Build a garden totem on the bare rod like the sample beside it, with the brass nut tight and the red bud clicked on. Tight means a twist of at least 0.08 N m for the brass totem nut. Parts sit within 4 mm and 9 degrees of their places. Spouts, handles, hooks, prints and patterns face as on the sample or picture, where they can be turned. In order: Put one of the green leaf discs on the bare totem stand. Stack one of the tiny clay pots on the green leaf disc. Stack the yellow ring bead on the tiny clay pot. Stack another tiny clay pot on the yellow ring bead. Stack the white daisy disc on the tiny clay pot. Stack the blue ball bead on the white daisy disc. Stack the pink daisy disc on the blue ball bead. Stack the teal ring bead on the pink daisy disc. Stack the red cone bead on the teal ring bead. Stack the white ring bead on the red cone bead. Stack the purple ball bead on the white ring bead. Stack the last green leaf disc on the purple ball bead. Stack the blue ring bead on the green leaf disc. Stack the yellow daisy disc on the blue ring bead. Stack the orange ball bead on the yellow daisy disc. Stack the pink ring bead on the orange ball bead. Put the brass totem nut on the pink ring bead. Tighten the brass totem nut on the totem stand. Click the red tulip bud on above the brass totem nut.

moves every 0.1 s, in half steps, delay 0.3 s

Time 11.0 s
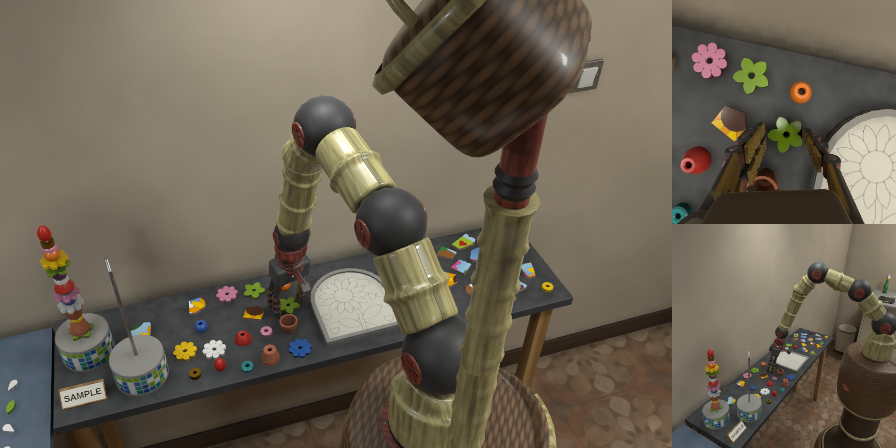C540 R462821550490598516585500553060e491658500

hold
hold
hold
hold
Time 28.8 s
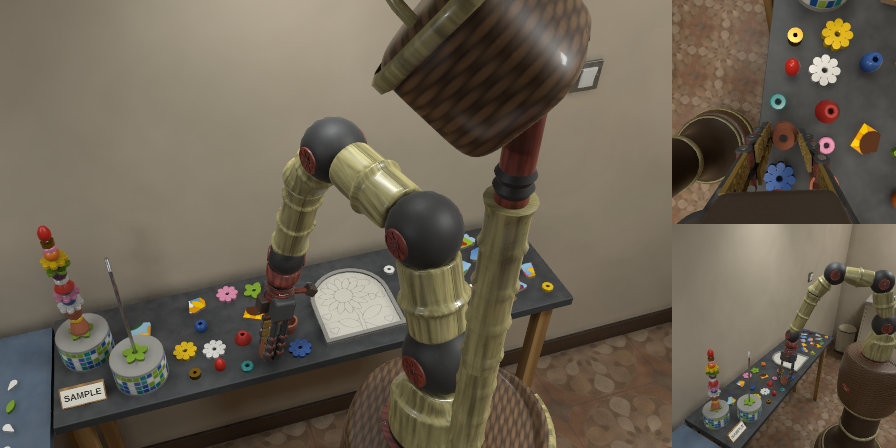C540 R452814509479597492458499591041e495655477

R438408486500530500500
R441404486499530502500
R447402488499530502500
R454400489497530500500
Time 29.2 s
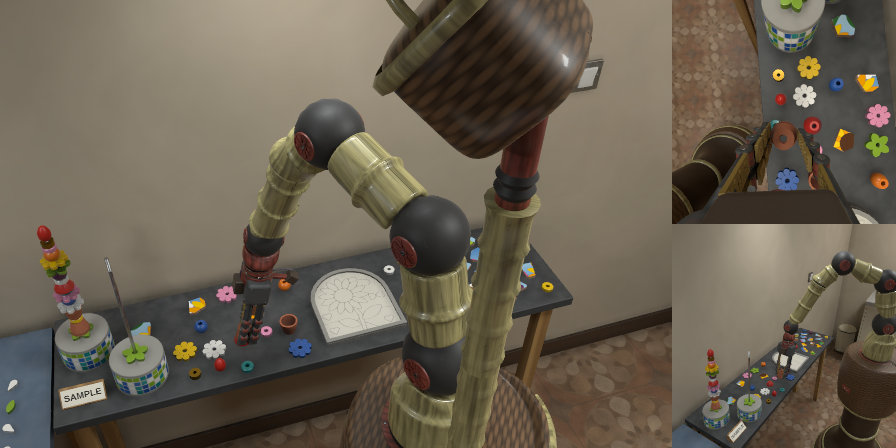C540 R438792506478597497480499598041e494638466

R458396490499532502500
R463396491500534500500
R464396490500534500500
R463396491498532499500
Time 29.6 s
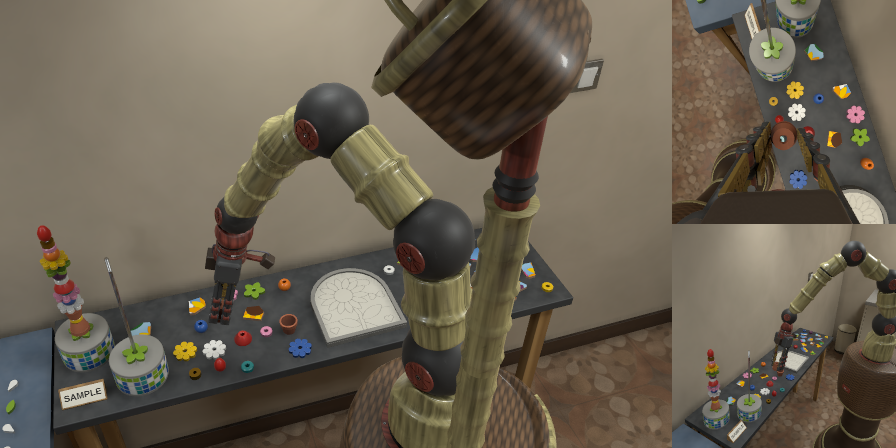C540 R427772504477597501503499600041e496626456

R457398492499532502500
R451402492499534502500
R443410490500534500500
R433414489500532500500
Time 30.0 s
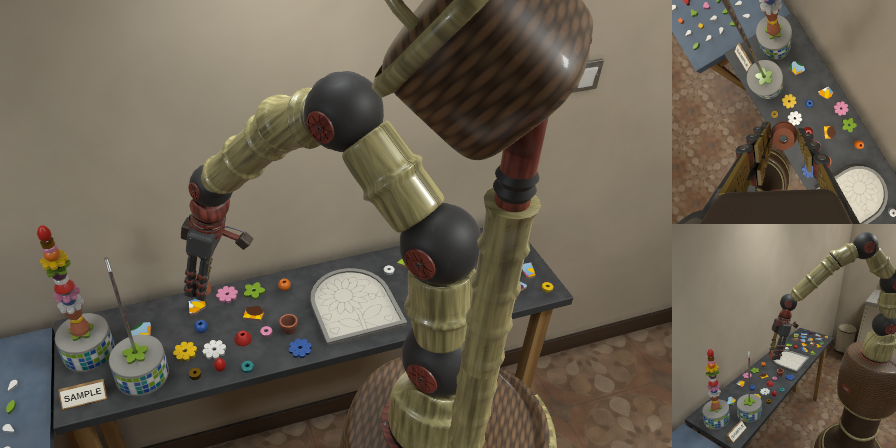C540 R420752502478597506524499597041e499620449

R422424485500530500500
R418434484499528502500
R417446483499526502500
R420458486500524503500
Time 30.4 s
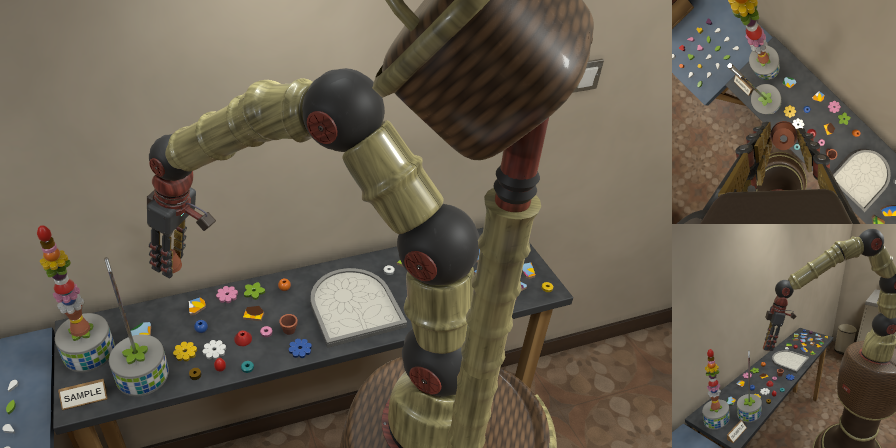C540 R405732500480597512549499587041e497616443

R427470486500522503500
R437480487500522503500
R453494490500520503500
R468506494500516503500
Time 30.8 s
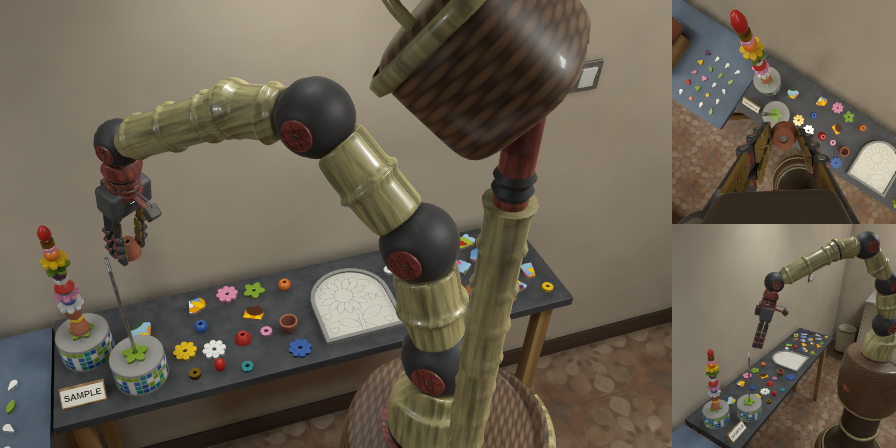C540 R387723497483597515564500577041e488619443

R487524497500510500500
R498536499500504500500
R503536500
R502526501
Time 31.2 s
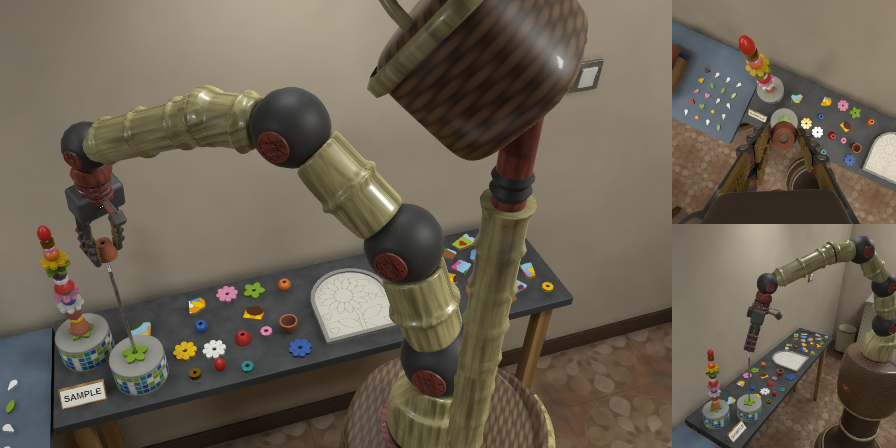C540 R379725496485597517573500568041e481623444

R504514501
hold
hold
hold
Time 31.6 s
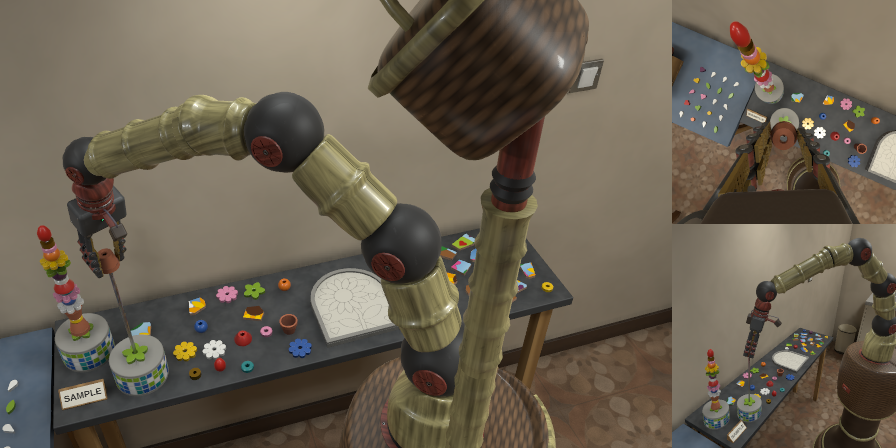C540 R379732496484597517573500568041e479625444

R502498501
R502500501
R502502501
R502504501
R504504501
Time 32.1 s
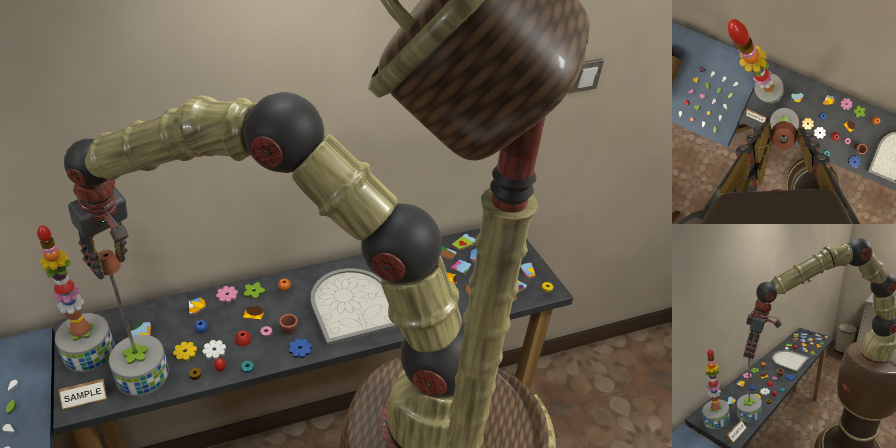C540 R379732496484597517573500568041e479625445

R504504501
R503504500
R503506500
R503508500
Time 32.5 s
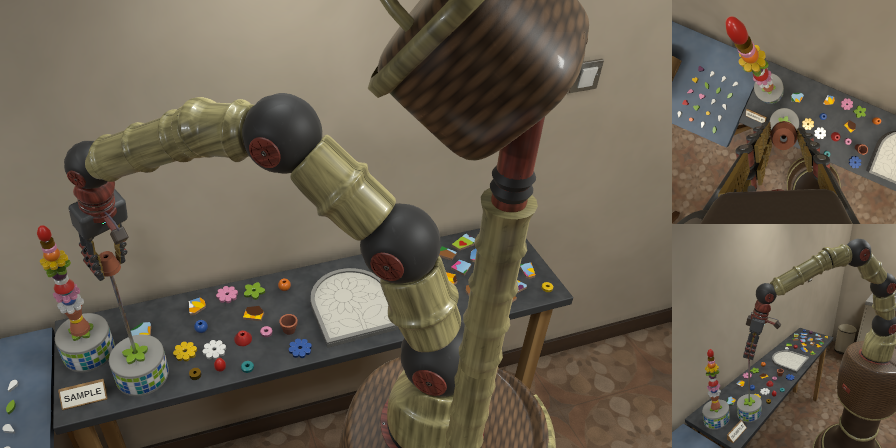C540 R379733496484597517573500568041e479625445

R503496500500500500500
hold
hold
hold
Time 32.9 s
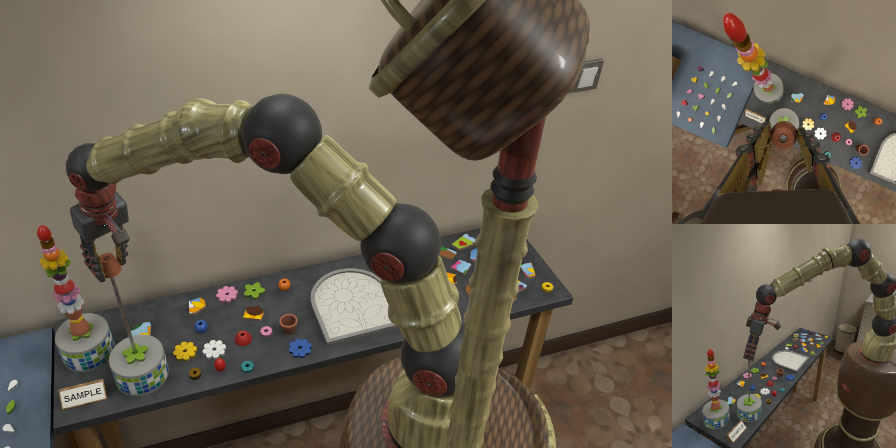C540 R379735496484597517573500568041e478626445

hold
R500492503
R500488503
hold
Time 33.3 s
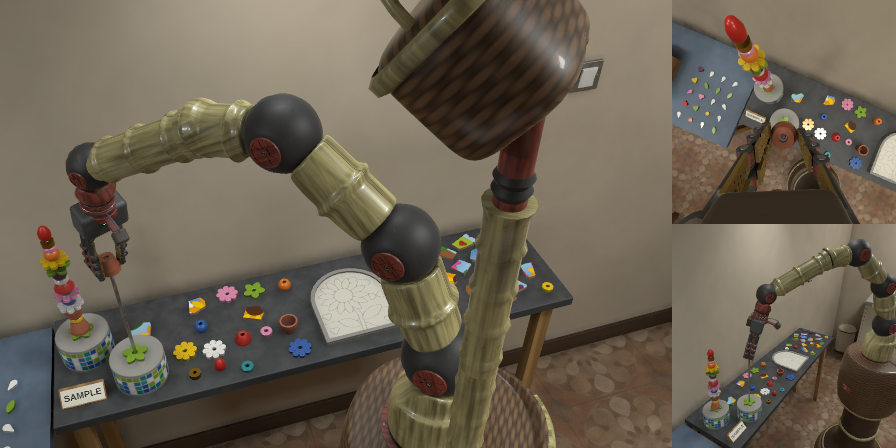C540 R379734496484597517573500568041e479626445

R503494500
hold
hold
hold
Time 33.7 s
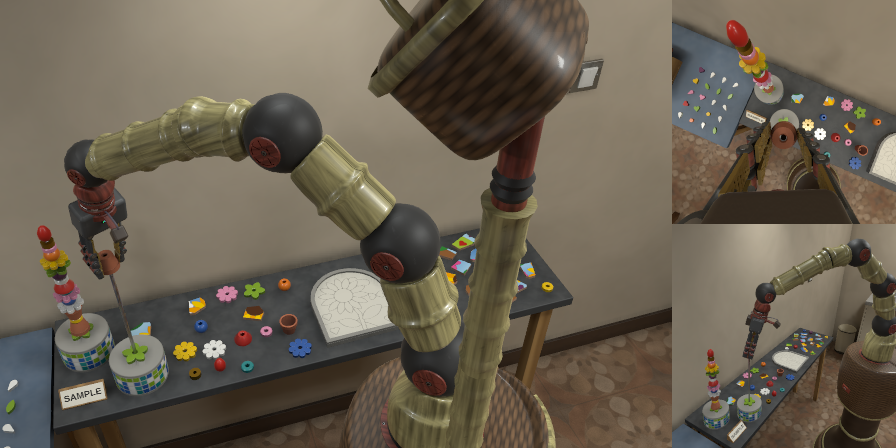C540 R378733497484597517573500568041e479625445

R503500500
R503504500
R503506500
R503504500
R503504500
R503504500
R503504500
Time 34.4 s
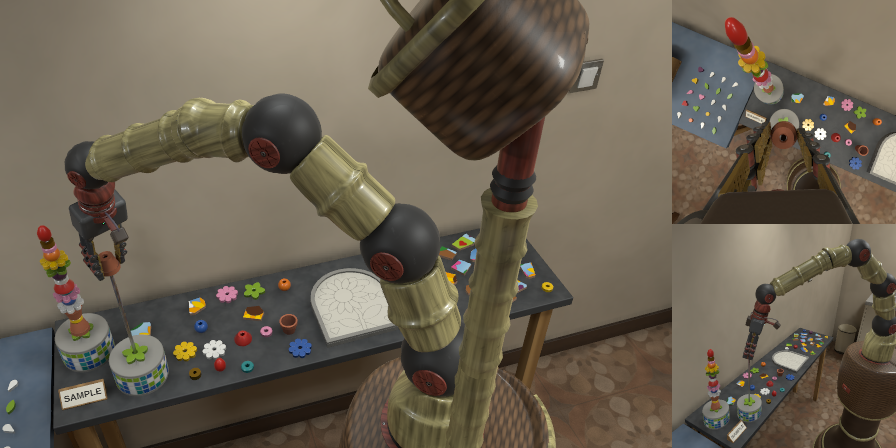C540 R378734496484597517573500568041e478626445

R503504500
hold
hold
hold
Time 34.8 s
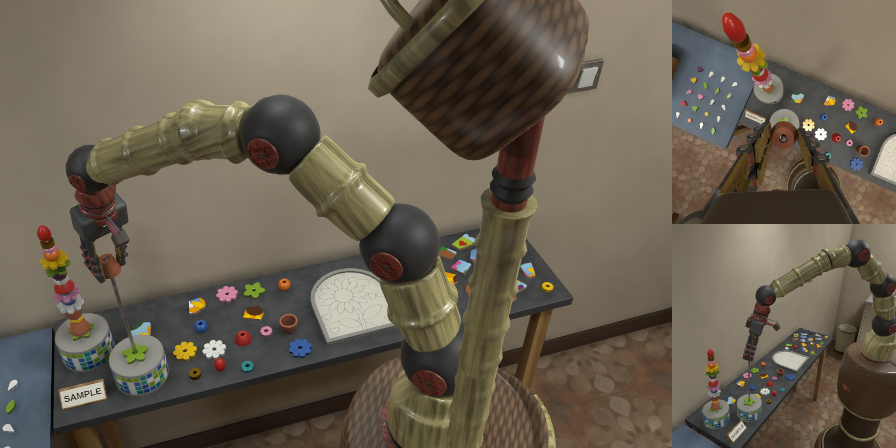C540 R378736496484597517573500568041e478626445

R503518500503500503500
R502542501509500508500
R502564501515500513500
R502570501517500517500
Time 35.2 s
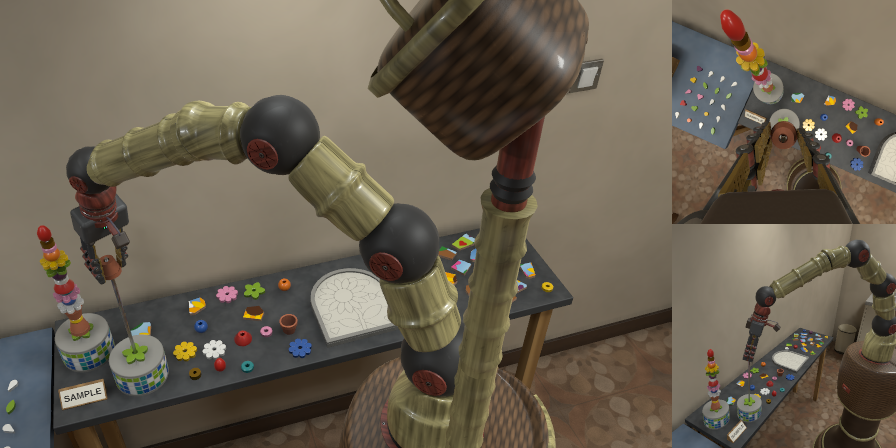C540 R378736497484597517573500568041e478627445

R501580498512500513500
R501584498
R501590498
R500588500
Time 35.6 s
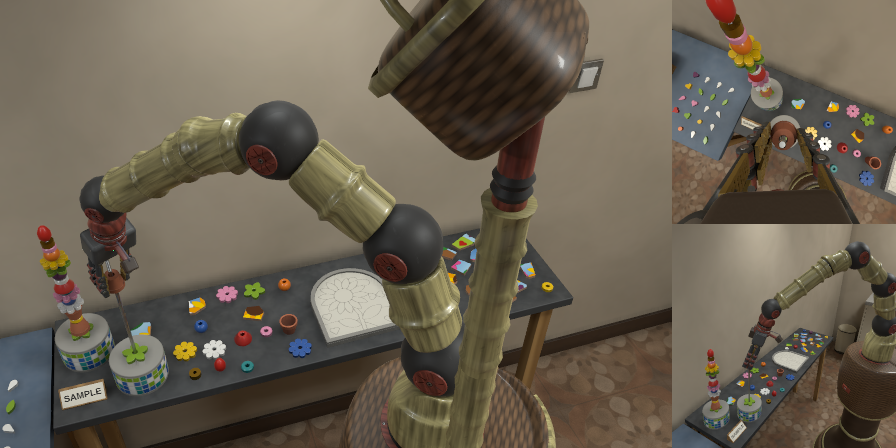C540 R378751497475593527574500568041e476630444

R503586500
R503584500
R503586500502498501500
R503584500
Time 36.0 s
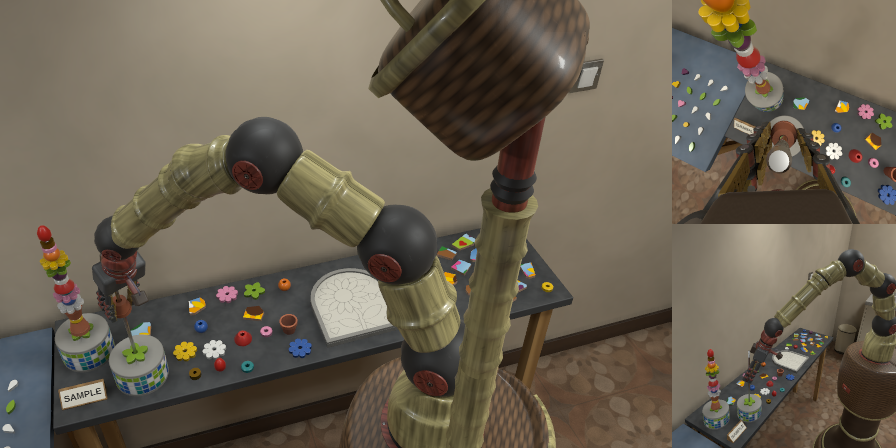C540 R378770497474593528574500568041e469639447

R503574500
R503560500
R504544498
R503528500
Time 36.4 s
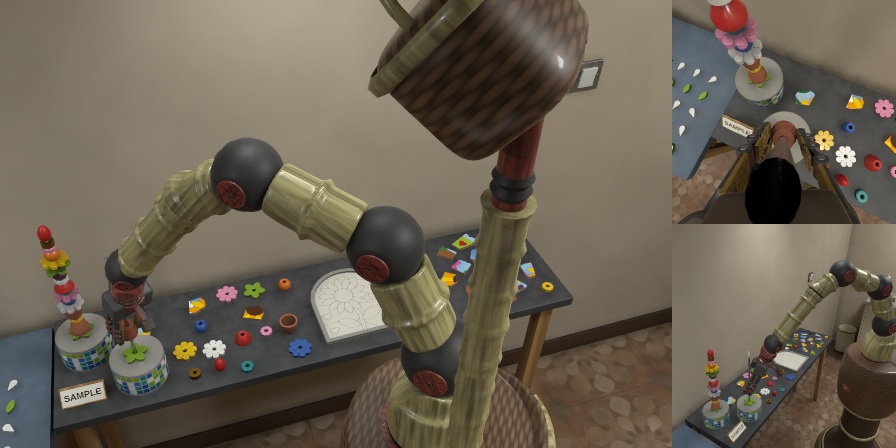C540 R378789497474592528573500568040e462650450

R503512500
R501502498499500502516
R501496498
hold
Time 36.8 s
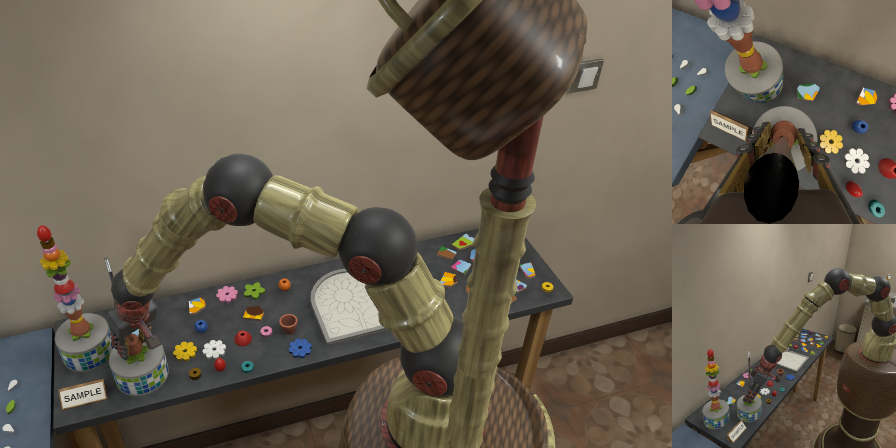C540 R378798497474592528573500568040e460655451

hold
hold
hold
hold
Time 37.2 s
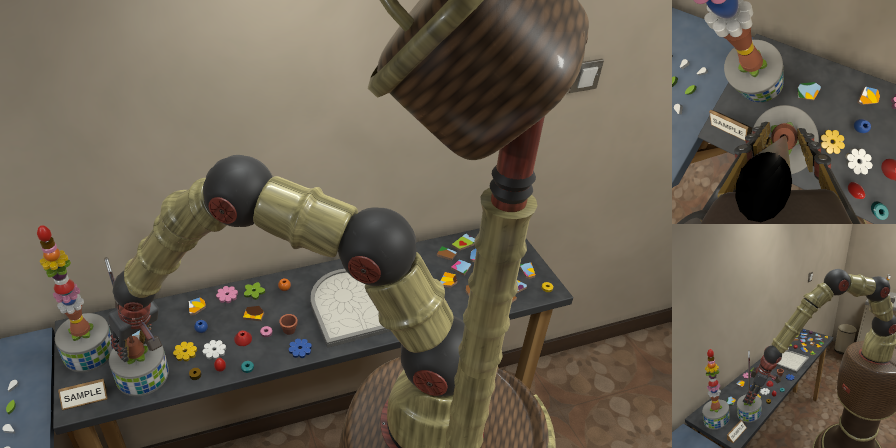C540 R378798497473592528573501568050e460655451

hold
R521488482
R537478463
R548472454
R553472461500502500486
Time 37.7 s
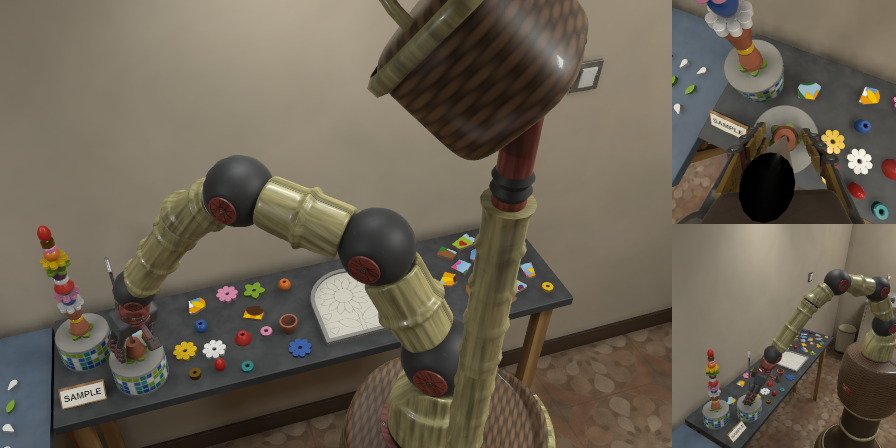C540 R378798497473592528573501568057e461654450

R566474486500502497500
R577472512498502496500
R590470534495502496500
R600468547495504496500
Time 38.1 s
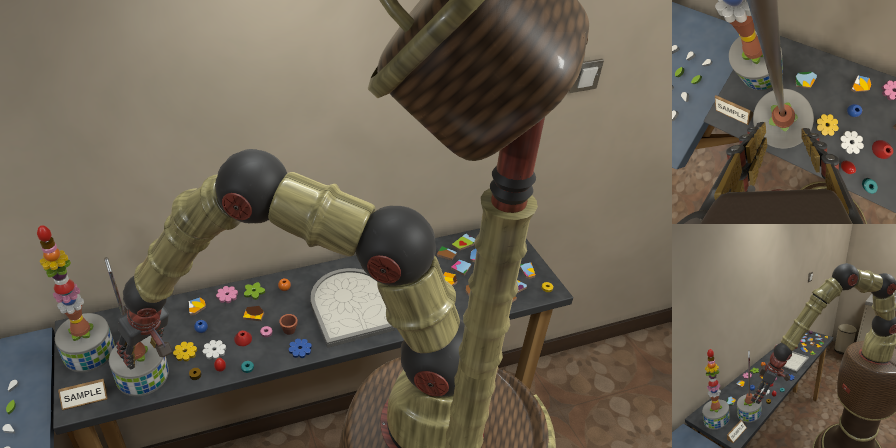C540 R387794489473592528573501568057e467648446

R600470553
R599470554497502497500
R599474554498502496500
R599476554498502496500
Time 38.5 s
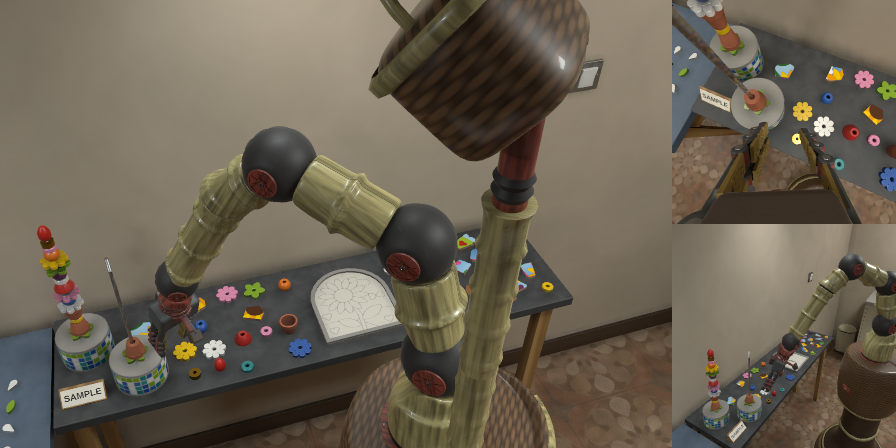C540 R407787495475593527575501567043e481636449

R601480551498504496500
R603482550498504496500
R604486548498504496500
R601488546
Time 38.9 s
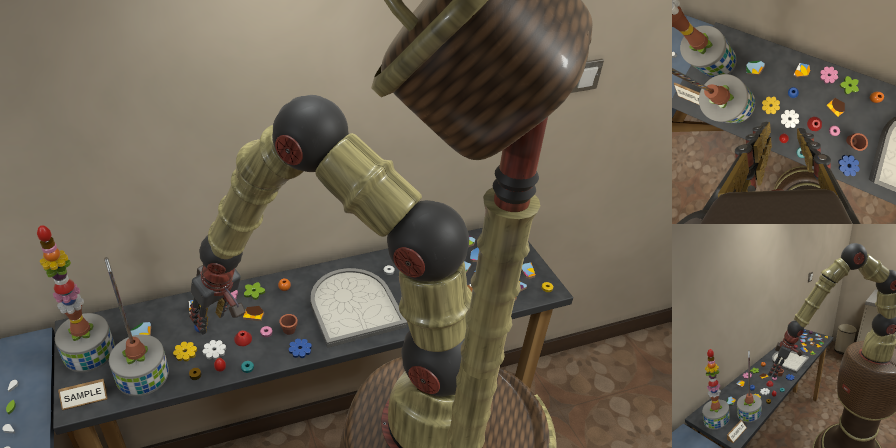C540 R428782506477594525575501566043e491628456

R589492538498504499500
R574494530498504499500
R569494528
R579494532498502499500
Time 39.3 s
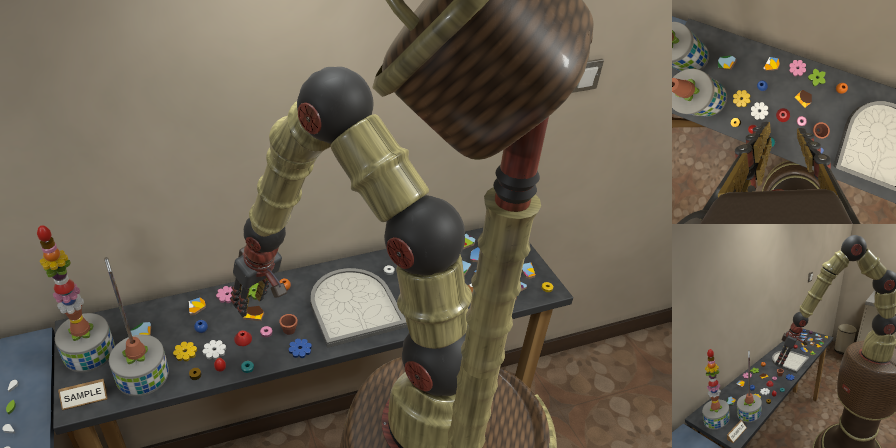C540 R450780515479595525577500564043e499622463

R599496536498504499500
R613500535498504499500
R617506530497504497500
R614510531
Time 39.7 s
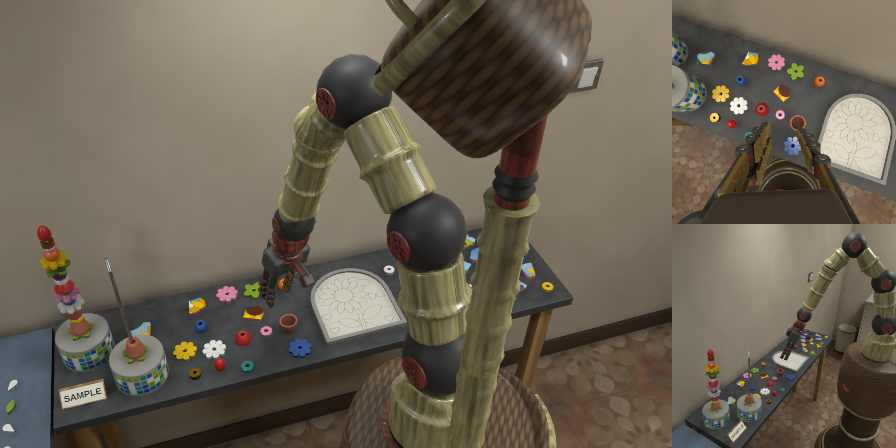C540 R462779521481595524578500562043e505621464

R613514529498504496500
R612514526
R609514524500504497500
R580510514500504497500
